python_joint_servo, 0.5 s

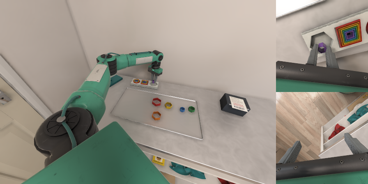R joints 144 80 -123 117 -73 105 -143, 430 -444 265, 0 0 -100, 0 100 0, 110. L joints 88 53 -93 63 91 -85 13, 696 510 59, -1 0 -100, -5 100 0, 20. Torso joints 554. Base. Head 48 41. Camera 111 63 554, 51 56 -65, 74 -67 0
right.servo_j([2.512, 1.400, -2.140, 2.044, -1.274, 1.825, -2.504])
right.gripper.move(0.110)
left.servo_j([1.530, 0.921, -1.627, 1.103, 1.587, -1.487, 0.234])
left.gripper.move(0.020)
torso.move(0.554)
base.move(0.000, 0.000, 0.000)
head.move(0.836, 0.712)

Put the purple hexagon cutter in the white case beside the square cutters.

left.servo_j([1.510, 0.920, -1.623, 1.106, 1.585, -1.466, 0.244])
left.gripper.move(0.016)
head.move(0.835, 0.712)
